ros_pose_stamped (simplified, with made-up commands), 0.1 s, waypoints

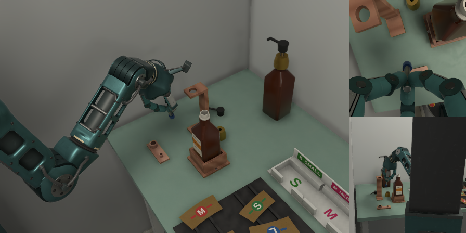R 415 286 195, 21 18 -96, -46 -85 -26, 3, tips 0 -10 151, 8 4 152, -9 5 152. Base. Camera 359 -488 872, 7 73 -68, 97 -20 -11
pose: {position: {x: 0.4152, y: 0.2858, z: 0.1952}, orientation: {x: -0.958, y: 0.252, z: -0.078, w: 0.116}}
gripper: {position: 0.0033}
thumb: {thumb_x: 0.0000, thumb_y: -0.0102, thumb_z: 0.1513}
index: {index_x: 0.0078, index_y: 0.0045, index_z: 0.1519}
middle: {middle_x: -0.0093, middle_y: 0.0054, middle_z: 0.1517}
base: {forward: 0.0000, left: 0.0000, turn_left: 0.000}

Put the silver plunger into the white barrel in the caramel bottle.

pose: {position: {x: 0.4452, y: 0.2605, z: 0.2317}, orientation: {x: -0.949, y: 0.292, z: -0.071, w: 0.098}}
gripper: {position: 0.0014}
thumb: {thumb_x: 0.0000, thumb_y: 0.0037, thumb_z: 0.1432}
index: {index_x: -0.0102, index_y: -0.0064, index_z: 0.1389}
middle: {middle_x: 0.0094, middle_y: -0.0054, middle_z: 0.1387}
base: {forward: -0.0010, left: 0.0000, turn_left: 0.000}
